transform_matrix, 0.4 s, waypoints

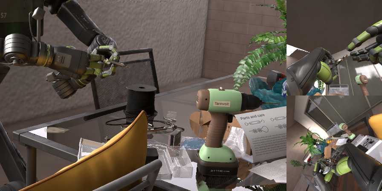R 535 -77 251, -14 98 -16, 98 12 -14, 24, tips 15 27 124, 24 66 125, 6 66 125, -10 40 66, -21 39 59. L 557 8 234, 100 6 0, 2 -29 -96, 0, tips 18 -36 106, 20 -53 108, 6 -45 62, -10 -43 56, -22 -41 51. Camera 1435 -1062 481, -57 78 -24, 80 60 7
right matrix: 0.121 0.983 -0.139 0.535 0.179 0.116 0.977 -0.077 0.976 -0.143 -0.162 0.251; gripper: 0.024; thumb: 0.015 0.027 0.124; index: 0.024 0.066 0.125; middle: 0.006 0.066 0.125; ring: -0.010 0.040 0.066; little: -0.021 0.039 0.059
left matrix: 0.056 0.016 0.998 0.557 -0.954 -0.293 0.058 0.008 0.294 -0.956 -0.001 0.234; gripper: 0.000; thumb: 0.018 -0.036 0.106; index: 0.020 -0.053 0.108; middle: 0.006 -0.045 0.062; ring: -0.010 -0.043 0.056; little: -0.022 -0.041 0.051

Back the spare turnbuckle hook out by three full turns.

right matrix: -0.645 0.762 -0.064 0.535 0.254 0.293 0.922 -0.077 0.721 0.578 -0.382 0.253; index: 0.024 0.067 0.125; middle: 0.006 0.067 0.125
left matrix: 0.056 0.016 0.998 0.557 -0.954 -0.293 0.058 0.008 0.294 -0.956 -0.002 0.234; thumb: 0.019 -0.046 0.100; index: 0.021 -0.042 0.101; ring: -0.011 -0.043 0.055; little: -0.021 -0.041 0.051
